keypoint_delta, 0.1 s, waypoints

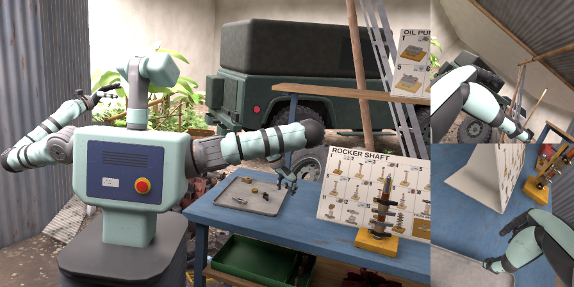R 314 543 1353, -1 96 29, 82 18 -54, 30, tips 12 10 104, 13 68 106, 5 37 62. L -410 203 1545, 99 -15 7, 12 37 -92, 81, tips 13 10 103, 18 -89 104, 3 -89 105. Base. Camera 633, 1 26 97, 100 -5 0

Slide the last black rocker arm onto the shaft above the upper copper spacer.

R467508537498497508506498504t500499500i500499500m500500499 L500500500500500500500500500 B500500501
